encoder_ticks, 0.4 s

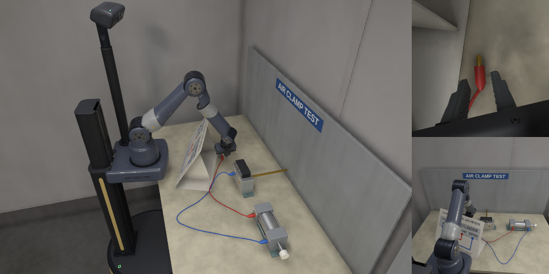R joints -1 54 92 33 44 -127, 483 92 32, -9 38 -92, 98 21 -1, 31. Torso joints 592. Base. Camera 329 -1244 1119, 4 82 -58, 100 -6 -3
2039,2667,3089,2427,2552,597,31,592,0,0,2048

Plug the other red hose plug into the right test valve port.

2030,2691,3087,2444,2529,584,31,592,0,0,2048
